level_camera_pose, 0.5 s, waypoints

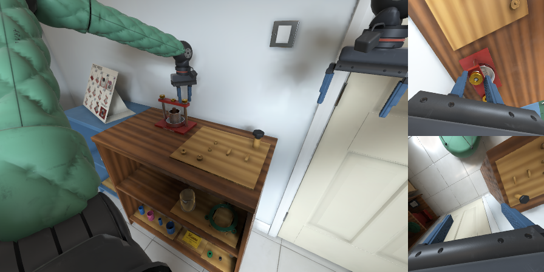R 349 152 376, 0 100 0, -74 0 68, 110. L -96 292 788, -1 100 -1, -92 -2 -39, 37. Camera 1261, 0 54 84, 100 0 0
R587538344500600500426500568110 L476573447499600499408498461037

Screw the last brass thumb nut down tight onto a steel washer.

L476573447498600499406498465018
